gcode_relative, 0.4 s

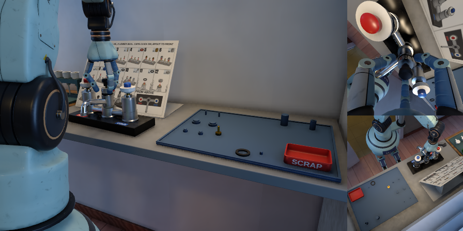R 357 192 128, 0 0 -100, 50 -87 0, 46, tips 0 -31 146, 27 15 146, -26 16 146. Base. Camera -257 -404 308, 83 46 -32, 48 -88 -2

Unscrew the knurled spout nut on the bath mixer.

G91 G1 X0.0 Y0.0 Z0.0 A0.0 B0.1 C-44.8 S46.6
